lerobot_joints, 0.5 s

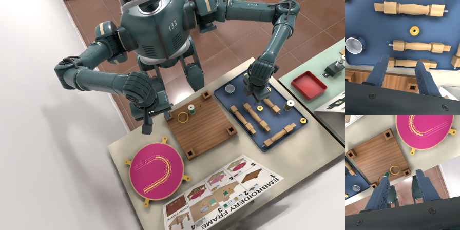R joints 125 19 -98 70 -60 104 -128, 488 -93 347, 0 0 -100, 0 -100 0, 48. L joints 89 60 -82 107 -88 97 -37, 439 288 133, 0 1 -100, 99 11 0, 48. Torso joints 328. Base. Camera 785 -4 982, -42 -6 -91, 27 95 -18
{"right_j1.pos": 124.7, "right_j2.pos": 18.8, "right_j3.pos": -98.3, "right_j4.pos": 69.6, "right_j5.pos": -60.0, "right_j6.pos": 104.2, "right_j7.pos": -127.9, "right_grip.pos": 44, "left_j1.pos": 88.9, "left_j2.pos": 60.5, "left_j3.pos": -81.8, "left_j4.pos": 106.9, "left_j5.pos": -88.5, "left_j6.pos": 97.4, "left_j7.pos": -37.0, "left_grip.pos": 44, "t1.pos": 328.2, "forward.pos": 0.0, "left.pos": 0.0, "turn_left.pos": 0.0}

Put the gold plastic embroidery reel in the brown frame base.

{"right_j1.pos": 124.6, "right_j2.pos": 18.8, "right_j3.pos": -98.3, "right_j4.pos": 69.6, "right_j5.pos": -60.0, "right_j6.pos": 104.2, "right_j7.pos": -127.9, "right_grip.pos": 44, "left_j1.pos": 87.7, "left_j2.pos": 65.8, "left_j3.pos": -80.9, "left_j4.pos": 86.0, "left_j5.pos": -92.1, "left_j6.pos": 97.1, "left_j7.pos": -20.5, "left_grip.pos": 44, "t1.pos": 328.6, "forward.pos": -0.1, "left.pos": -0.3, "turn_left.pos": 0.0}
